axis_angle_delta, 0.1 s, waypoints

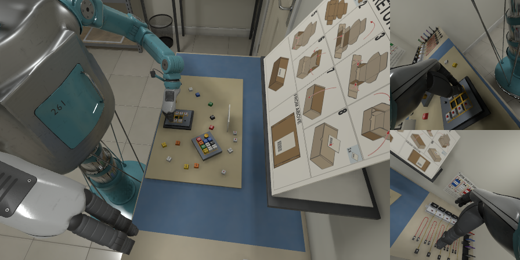R 471 -288 529, 0 0 -100, 100 0 0, 96, tips 15 -12 123, 21 106 124, 4 106 125. L 320 209 45, 0 0 -100, -24 97 0, 0, tips 14 -40 125, 18 -48 125, 6 -43 71. Base. Camera 628 -307 818, -20 52 -83, 95 32 -3

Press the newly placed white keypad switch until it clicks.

right position: 0.1 0.2 0.0; rotation: -0.58 -0.24 -0.78 0.1
left position: 0.0 0.2 -0.8; rotation: 0.47 -0.30 -0.83 0.6; gripper: 0.0; thumb: 0.1 -0.9 -0.2; index: 0.1 0.7 -0.2; middle: 0.0 0.0 0.0
base: -0.1 0.0 0.0
